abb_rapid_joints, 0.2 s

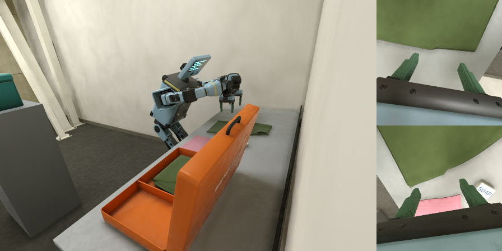R joints 134 22 -91 79 -79 96 -32, 573 -112 198, 0 0 -100, 100 -1 0, 80. L joints 130 21 -85 78 97 -100 -32, 572 99 198, 0 0 -100, -100 1 0, 80. Torso joints 360. Base. Camera 1060 -1458 678, -50 78 -39, 86 51 -7
T_ROB_R: MoveAbsJ [133.9,22.4,-91.0,79.0,-78.7,96.4,-32.2], vmax, fine, tool0;
T_ROB_R: g_MoveTo 79.7;
T_ROB_L: MoveAbsJ [130.0,20.6,-84.8,78.0,97.4,-100.2,-32.4], vmax, fine, tool0;
T_ROB_L: g_MoveTo 80.3;
Set_torso [360.5];
Set_base [0.0,0.0,0.0];

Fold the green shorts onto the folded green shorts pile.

T_ROB_R: MoveAbsJ [132.7,22.0,-91.5,78.2,-79.6,95.4,-32.8], vmax, fine, tool0;
T_ROB_L: MoveAbsJ [128.8,20.4,-85.2,77.4,96.3,-99.2,-33.0], vmax, fine, tool0;
Set_base [0.1,-0.2,0.0];
